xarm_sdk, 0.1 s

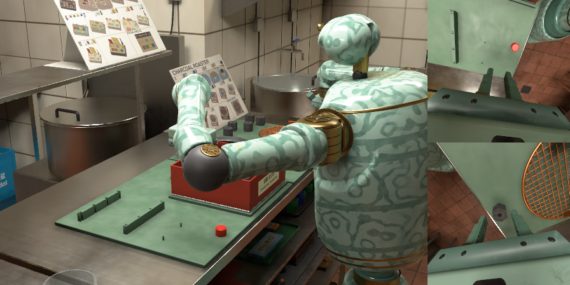R 427 -536 928, 0 0 -100, 99 -17 0, 52. L 368 343 1038, 0 0 -100, -99 -13 0, 25. Base. Camera -457 1361 1567, 57 -76 -32, -80 -60 -1
right.set_servo_cartesian([426.9, -536.5, 928.0, 180.0, 0.0, 80.4])
right.set_gripper_position(403)
left.set_servo_cartesian([367.6, 343.1, 1037.8, -179.9, 0.1, -82.5])
left.set_gripper_position(197)
base.move(0.0, 0.0, 0.0)

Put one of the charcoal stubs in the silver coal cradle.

right.set_servo_cartesian([428.2, -540.2, 919.5, 180.0, 0.0, 79.4])
left.set_servo_cartesian([367.6, 343.3, 1037.7, -179.8, 0.1, -82.5])
